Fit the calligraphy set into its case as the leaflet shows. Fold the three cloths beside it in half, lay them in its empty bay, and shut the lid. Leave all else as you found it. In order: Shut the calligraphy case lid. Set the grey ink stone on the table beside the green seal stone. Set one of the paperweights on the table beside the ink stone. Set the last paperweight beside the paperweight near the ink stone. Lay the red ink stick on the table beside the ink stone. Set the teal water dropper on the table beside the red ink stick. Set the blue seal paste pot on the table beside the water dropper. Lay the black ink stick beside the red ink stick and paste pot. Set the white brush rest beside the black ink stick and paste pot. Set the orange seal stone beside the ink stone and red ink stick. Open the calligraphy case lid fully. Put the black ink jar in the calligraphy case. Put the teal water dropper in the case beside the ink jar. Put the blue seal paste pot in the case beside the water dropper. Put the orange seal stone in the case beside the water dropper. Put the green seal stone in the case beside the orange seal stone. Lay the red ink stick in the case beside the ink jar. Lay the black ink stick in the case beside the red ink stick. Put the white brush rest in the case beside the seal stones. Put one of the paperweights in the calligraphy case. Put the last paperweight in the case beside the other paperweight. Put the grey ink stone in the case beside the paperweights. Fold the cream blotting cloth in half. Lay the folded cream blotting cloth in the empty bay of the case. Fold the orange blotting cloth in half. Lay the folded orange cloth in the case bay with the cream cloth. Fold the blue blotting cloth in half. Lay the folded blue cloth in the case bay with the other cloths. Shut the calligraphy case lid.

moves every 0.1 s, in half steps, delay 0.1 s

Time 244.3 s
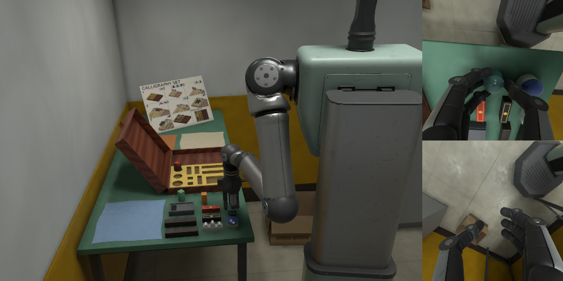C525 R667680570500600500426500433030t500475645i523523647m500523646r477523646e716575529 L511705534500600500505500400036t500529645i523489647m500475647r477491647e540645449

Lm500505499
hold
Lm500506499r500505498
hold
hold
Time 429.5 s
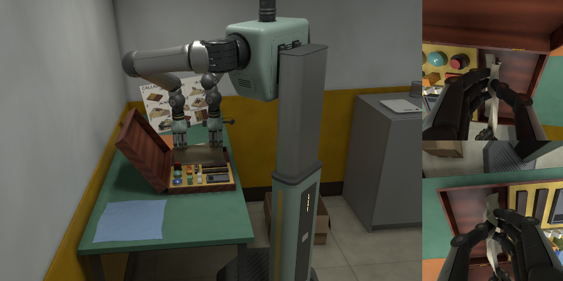C525 R499686634500600495505495400000t500493644i523510643m500510649r477498645e530580694 L456686632500600495495505600000t500505645i523489643m500490648r477496643e426573584

R502520525492500501500 L500518522492500499500
R502520523490500498500 L501518520492500499500
R502518523490500498500 L501518520492500501500
R502518523490500500500 L501518520492500501500
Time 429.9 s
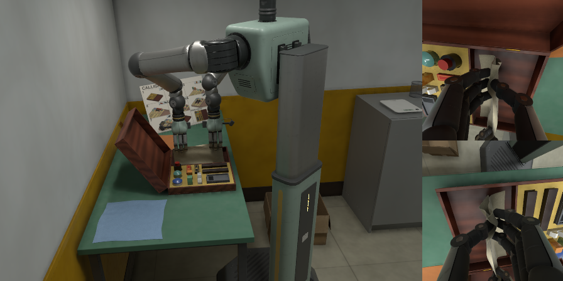C525 R499691640501599487505487401000t500494644i523510643m500511649r477498645e537582699 L456690638501599487495513599000t500505644i523489643m500490648r477496643e431576594

R502518523492500501500 L501518520490500500500
R503516521492500501500 L499516518492500501500
R502510512 L500508510496500501500
hold
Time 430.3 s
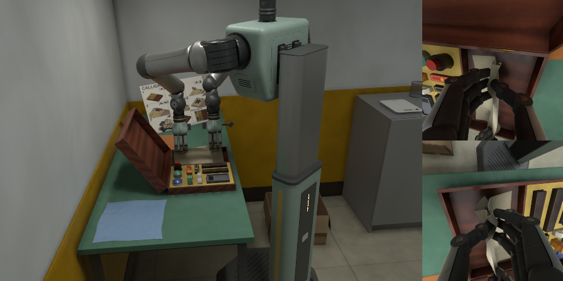C525 R499694644501598482505482402000t500494644i523510643m500511649r477498645e541584702 L456694642501598481495519598000t500505644i523489643m500490648r477496643e436579600

hold
R502498498
hold
hold
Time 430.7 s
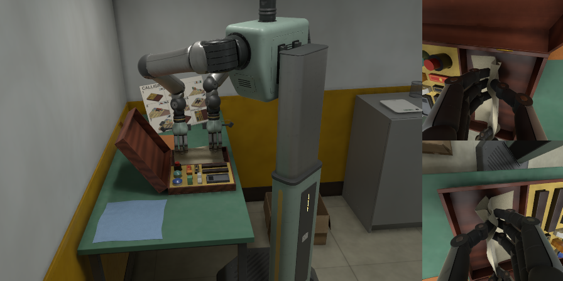C525 R499695644501598481505481402000t500494644i523510643m500511649r477498645e541584702 L456694642501598481495519598000t500505644i523489643m500490648r477496643e436579601

R504492503 L500492502502500500500
R503484505502502500500e496484501 L499482504504500501500
R503474507504502501500 L501474506504500501500
R503468509506500499500 L501468508506500499500
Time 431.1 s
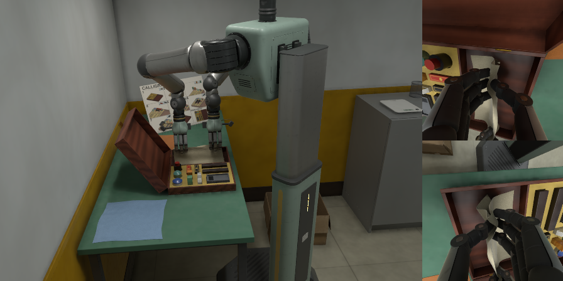C525 R499693645501598482504482402000t500494644i523510643m500511649r477498645e541582703 L456693643501598482495518598000t500505644i523489643m500490648r477496643e436578600

R501460516508500499500 L500460514508500499500
R501454520510500500500 L498454522510500502500
R503454529510500500500 L499454530510500502500e496470501
R502456535510500500500 L498454536508500499500e499470504
